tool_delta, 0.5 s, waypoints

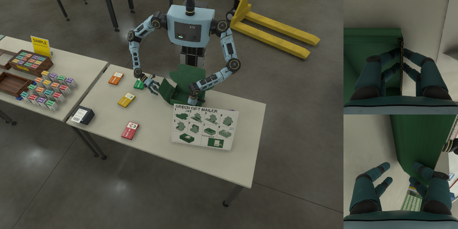R -163 1315 1118, 75 42 -52, 35 -91 -24, 43, tips 19 -29 132, 19 30 131, -19 27 132, -19 -27 132. L 101 1342 966, -2 100 1, -36 0 -93, 0, tips 18 6 129, 19 -6 129, -19 -6 130, -19 7 130. Base. Camera 2190, -4 83 56, 100 4 0

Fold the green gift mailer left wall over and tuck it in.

R512549532502520490543t500486500i500528496m500516500r500484500 L498491509501503500501t500479488i500531477m500532476r500467476 B500500500
